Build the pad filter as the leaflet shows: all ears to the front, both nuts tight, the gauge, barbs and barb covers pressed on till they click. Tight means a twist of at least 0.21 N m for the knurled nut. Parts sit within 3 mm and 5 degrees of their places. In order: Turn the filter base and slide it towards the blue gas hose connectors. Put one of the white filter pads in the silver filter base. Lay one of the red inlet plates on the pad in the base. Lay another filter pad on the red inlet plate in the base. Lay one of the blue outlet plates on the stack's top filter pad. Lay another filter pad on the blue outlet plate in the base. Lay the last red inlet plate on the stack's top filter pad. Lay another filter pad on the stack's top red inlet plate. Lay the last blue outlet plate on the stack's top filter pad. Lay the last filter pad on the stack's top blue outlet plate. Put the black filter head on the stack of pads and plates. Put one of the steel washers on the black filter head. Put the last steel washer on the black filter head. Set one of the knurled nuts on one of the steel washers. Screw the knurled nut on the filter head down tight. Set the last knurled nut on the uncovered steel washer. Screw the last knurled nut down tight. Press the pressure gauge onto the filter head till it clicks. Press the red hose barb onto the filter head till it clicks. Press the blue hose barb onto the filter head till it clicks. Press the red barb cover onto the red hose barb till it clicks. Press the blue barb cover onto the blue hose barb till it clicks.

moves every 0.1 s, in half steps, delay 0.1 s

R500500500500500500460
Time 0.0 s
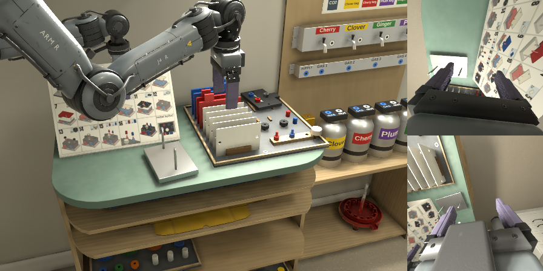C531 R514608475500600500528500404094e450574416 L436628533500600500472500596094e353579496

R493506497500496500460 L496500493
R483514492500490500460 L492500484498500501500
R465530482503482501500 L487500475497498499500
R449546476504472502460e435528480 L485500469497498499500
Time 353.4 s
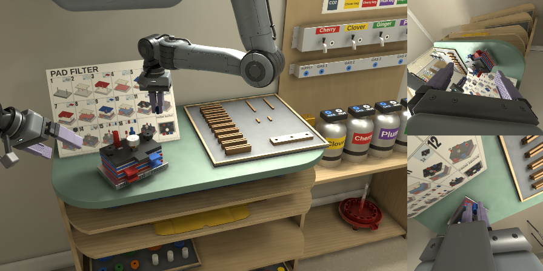C531 R460646532500600500600500492013e539589488 L417624444549573547413543524094e325537441

R430492428498484501500
R434502433500486500500
R452510450500490500500
R469512470
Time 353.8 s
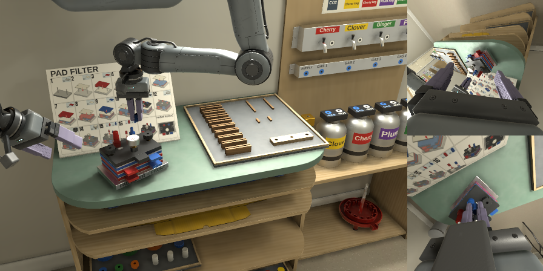C531 R446645517500600501600500503013e535591497 L417624444549573547413543524094e326537441

R484508486
hold
R501500502
hold
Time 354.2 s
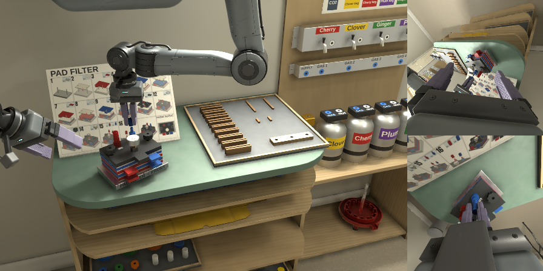C531 R443646514500600500600500504014e532592498 L417624444549573547413543524094e326537441

R500500500500498500504
R498500501500498500504
hold
R500500500500500500504
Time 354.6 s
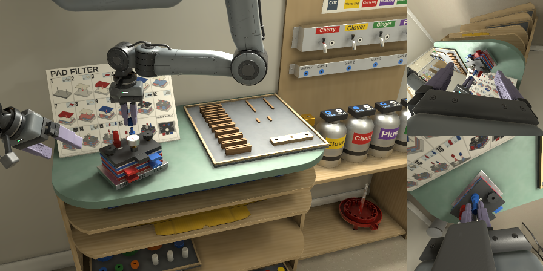C531 R443646514500600500600500505016e532592498 L417624444549573547413543524094e326537441

hold
R501500502500500500504
hold
R500500500
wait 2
R500506500500502500490
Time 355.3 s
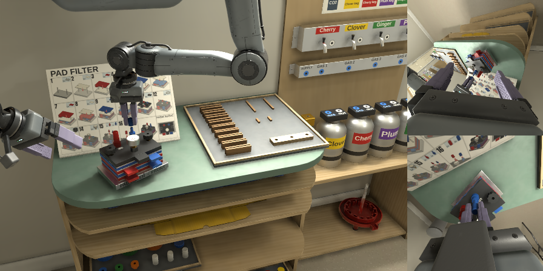C531 R443646514500600500600500505016e532592498 L417624444549573547413543524094e325537441

R501512497
R501514497500500500500
R500514500
R501518502
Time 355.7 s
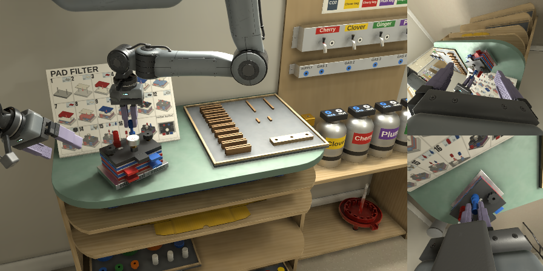C531 R443648514500600500600500504016e532592498 L417624444549573547413543524094e325537441

R500520500
R499518498
R500514500
R500512500
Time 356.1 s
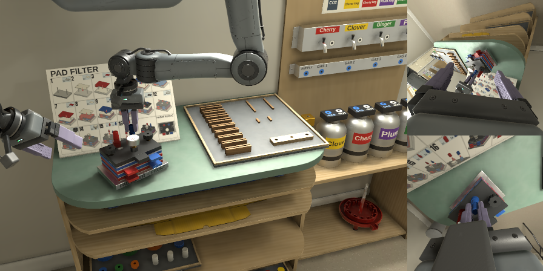C531 R443652514500600500600500504016e532592498 L417624444549573547413543524094e325537441

R500516500
R500520500
R500520500
hold
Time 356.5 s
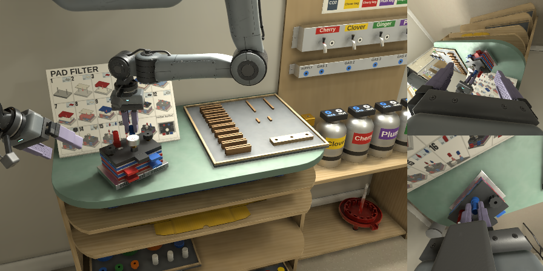C531 R443653514500600500600500504016e531592497 L417625444549573547413543524094e326537441

hold
R500514500
R500508500
R500502500
R500496500
hold
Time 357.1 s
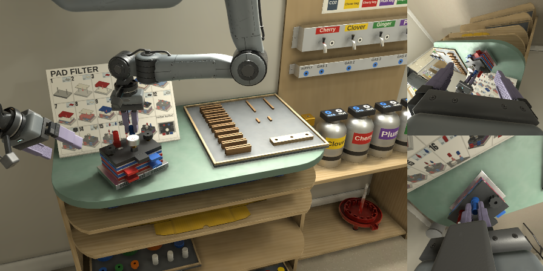C531 R443653514500600500600500504016e532592498 L417625444549573547413543524094e325537441

hold
R500500500
hold
hold
hold
R500500500500500500512
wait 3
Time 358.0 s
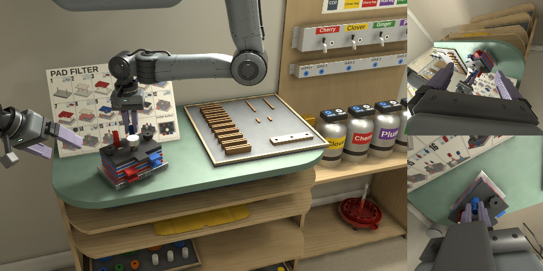C531 R443653514500600500600500504016e532592498 L417624444549573547413543524094e325537441

hold
hold
hold
R500486500
R501468497
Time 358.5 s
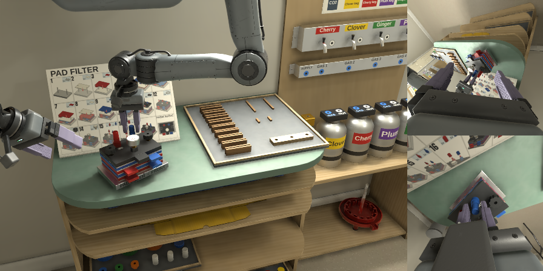C531 R443653514500600500600500504028e532592498 L417624444549573547413543524094e325537441

R517458478
R537454450
R553460431
R559468422
